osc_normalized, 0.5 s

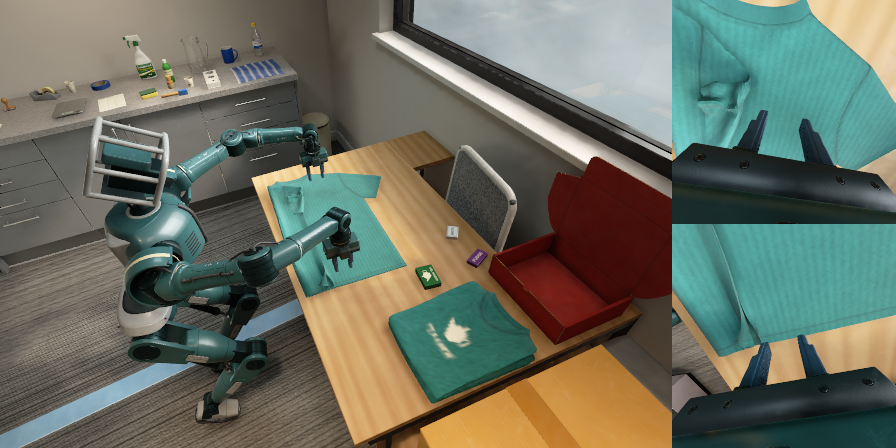R 572 -202 856, 1 -1 -100, 100 0 1, 38. L 624 322 863, 0 0 -100, 100 1 0, 45. Base. Camera 361 -1031 1820, 17 72 -67, 95 -30 -8

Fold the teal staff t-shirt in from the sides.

[0.000, 0.000, 0.000, 0.000, 0.000, 0.000, 0.31, 0.000, 0.000, 0.000, 0.000, 0.000, 0.000, 0.18, 0.768, 0.034, -0.004]
